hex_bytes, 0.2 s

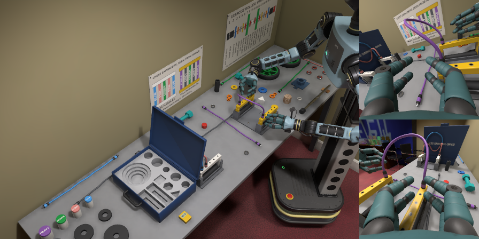R 376 1291 1612, -38 18 -91, -92 -3 38, 19, tips 18 -17 131, 19 17 131, -19 17 131, -19 -17 131. L 466 1297 1385, -91 10 39, 40 38 84, 24, tips 19 20 131, 19 -20 131, -19 -20 131, -19 20 131. Base. Camera 1447, 0 68 73, 100 0 0

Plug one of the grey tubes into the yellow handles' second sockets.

8137D67F485677E7E9D418008008008008008008008008008008008007A16F784F6CD7A2957C85800800800800800800800800800800800800800800800
